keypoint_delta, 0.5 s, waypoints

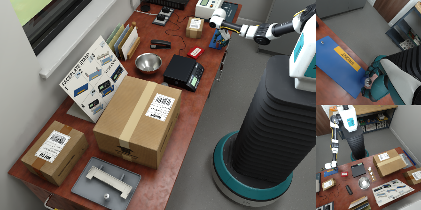R 409 1237 1507, -33 94 8, 92 34 -22, 38, tips 15 19 124, 23 71 125, 5 72 125, -10 42 57, -22 41 53. Base. Camera 1284, -1 79 62, 100 1 0

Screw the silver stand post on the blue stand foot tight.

R501501518494498447496499489t500501501i500503500m501501500r500497507l501498505 B500500500
